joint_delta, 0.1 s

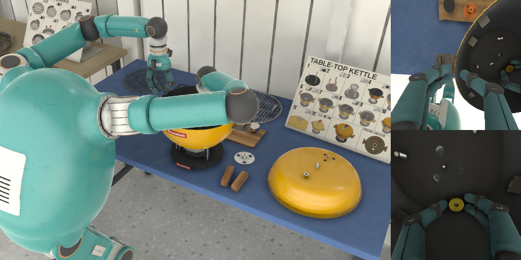R joints 92 102 -71 131 -83 77 -86, 375 -328 120, 0 -1 -100, 74 -67 1, 32, tips 0 -25 145, 12 24 146, -12 24 147. L joints 124 22 -66 87 -80 99 5, 403 -121 234, 0 -1 -100, 2 -100 1, 14, tips 0 16 145, 12 -15 146, -12 -15 146. Torso joints 405. Base. Camera -687 -912 987, 71 42 -57, 51 -86 -1

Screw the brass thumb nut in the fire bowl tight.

R497503502500501498202501t500500500i500500500m500501500 L499500499500500499499501t500500500i500500500m500499500 B500500500
